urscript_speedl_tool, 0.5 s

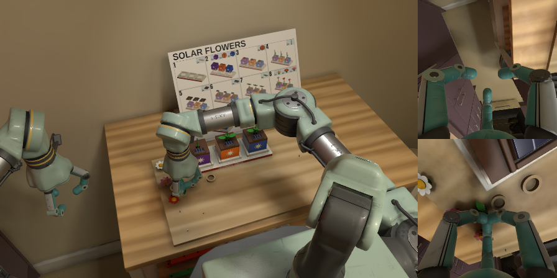R -98 824 591, 0 100 0, 70 0 -71, 0, tips 0 -6 132, 5 3 133, -6 3 132. L -366 701 476, 1 100 0, 82 -1 57, 42, tips 0 29 133, 25 -14 133, -25 -14 133. Base. Camera 847, -2 73 69, 100 3 0

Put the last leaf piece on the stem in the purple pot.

speedl(in_tool([-0.035, 0.069, 0.001, 0.00, 0.00, 0.00]), a=5) # right
rq_move(229) # right
set_thumb([0.000, 0.000, 0.000]) # right
set_index([0.000, 0.000, 0.000]) # right
set_middle([0.000, 0.000, 0.000]) # right
speedl(in_tool([0.000, 0.000, 0.000, 0.00, 0.00, 0.00]), a=5) # left
rq_move(180) # left
set_thumb([0.000, 0.000, 0.000]) # left
set_index([0.000, 0.000, 0.000]) # left
set_middle([0.000, 0.000, 0.000]) # left
set_base([0.000, 0.000, 0.000])
